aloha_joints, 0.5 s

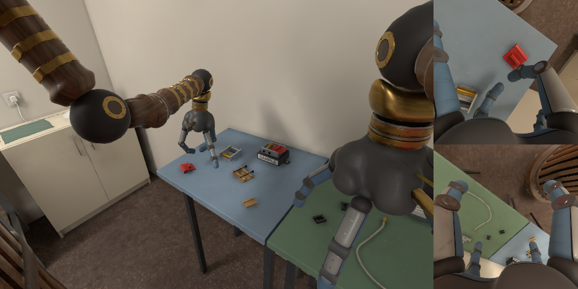R joints 92 54 -116 124 46 -92 -49, 443 -346 200, 0 0 -100, 0 100 0, 195, tips 0 -110 179, 109 0 179, 0 109 179, -109 0 179. L joints -63 26 90 90 -34 -99 -37, 527 265 58, -21 4 -98, -97 15 21, 18, tips 0 19 163, 146 0 158, 0 -19 163, -146 0 158. Torso joints 618. Camera 136 -396 529, 52 69 -50, 76 -64 -10
[-1.097, 0.461, 1.578, 1.567, -0.588, -1.731, -0.645, 0.09, 0.000, 0.019, 0.163, 0.146, 0.000, 0.158, 0.000, -0.019, 0.163, -0.146, 0.000, 0.158, 1.600, 0.937, -2.032, 2.173, 0.806, -1.610, -0.861, 1.00, 0.000, -0.110, 0.179, 0.109, 0.000, 0.179, 0.000, 0.109, 0.179, -0.109, 0.000, 0.179, 0.618]

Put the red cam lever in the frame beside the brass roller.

[-1.124, 0.434, 1.592, 1.578, -0.609, -1.775, -0.702, 0.09, 0.000, 0.019, 0.163, 0.146, 0.000, 0.158, 0.000, -0.018, 0.163, -0.146, 0.000, 0.158, 1.600, 0.937, -2.031, 2.172, 0.807, -1.610, -0.861, 1.00, 0.000, -0.110, 0.179, 0.109, 0.000, 0.179, 0.000, 0.109, 0.179, -0.109, 0.000, 0.179, 0.618]
